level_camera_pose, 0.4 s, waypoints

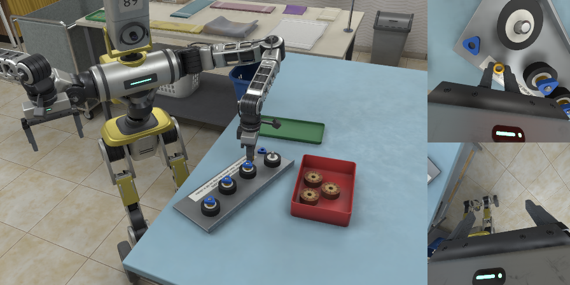R -452 610 885, 0 100 0, -89 0 -45, 110. L 87 860 1098, 0 100 0, -24 0 -97, 23. Base. Camera 891, -3 59 81, 100 5 0
R387653471500600500411500455110 L522715524500600500476500403023 B500500500

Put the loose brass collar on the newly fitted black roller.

R387652471 L529701522500600500476500403000
